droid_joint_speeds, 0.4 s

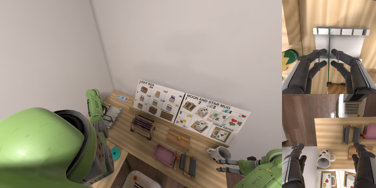R joints 34 -38 86 66 116 152 -7, 364 -384 1044, 0 0 -100, 0 100 0, 126, tips 18 -74 147, 18 74 147, -18 74 147, -18 -74 147. L joints 50 5 52 39 140 118 -86, 390 567 934, 0 0 -100, 100 8 0, 11, tips 18 13 147, 18 -14 147, -18 -13 147, -18 13 147. Torso joints 833. Base. Head 26 45. Camera 106 36 1682, 63 31 -71, 43 -90 0

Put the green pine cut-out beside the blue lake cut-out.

[0.00, 0.00, 0.00, 0.00, 0.00, 0.00, 0.00, 0.00, 0.000, 0.000, 0.000, 0.000, 0.000, 0.000, 0.000, 0.000, 0.000, 0.000, 0.000, 0.000, 0.00, 0.00, -0.01, 0.00, 0.00, -0.01, 0.01, 1.00, 0.000, -0.011, 0.000, 0.000, 0.013, 0.000, 0.000, 0.010, 0.000, 0.000, -0.011, 0.000, 0.000, 0.000, 0.000, 0.000, 0.00, 0.00]
